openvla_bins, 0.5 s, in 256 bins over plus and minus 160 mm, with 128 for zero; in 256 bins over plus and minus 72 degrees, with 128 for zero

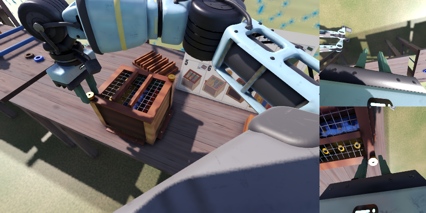R -212 -36 429, -2 64 77, -34 72 -60, 33. L -503 67 154, 1 62 79, -67 -58 46, 30. Base. Head -29 52. Camera 477, 0 -62 -78

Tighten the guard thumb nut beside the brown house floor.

128 128 128 126 185 197 41 128 128 128 128 128 128 70 128 128 128 128 128
